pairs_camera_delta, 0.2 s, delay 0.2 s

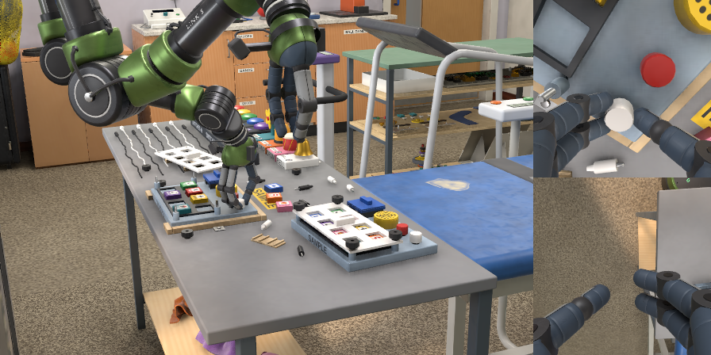R 38 -69 993, 4 95 30, -35 -27 90, 20, tips 0 -19 145, 12 18 147, -12 18 147. L -60 53 1648, 1 96 27, 66 -21 72, 16, tips 0 17 143, 12 -16 146, -12 -16 146. Base. Camera 1387, -3 -95 -30

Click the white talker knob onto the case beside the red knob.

R: position x=+0 y=+0 z=+0 grip=+1 thumb thumb_x=+0 thumb_y=+0 thumb_z=+0 index index_x=+0 index_y=+0 index_z=+0 middle middle_x=+0 middle_y=+0 middle_z=+0 | L: position x=+15 y=-43 z=+36 rotation rx=+0.2 ry=+4.0 rz=+1.3 grip=+32 thumb thumb_x=+0 thumb_y=+16 thumb_z=+1 index index_x=+0 index_y=-18 index_z=+0 middle middle_x=+0 middle_y=-18 middle_z=+0 | base forward=+0 left=+0 turn_left=+0.0
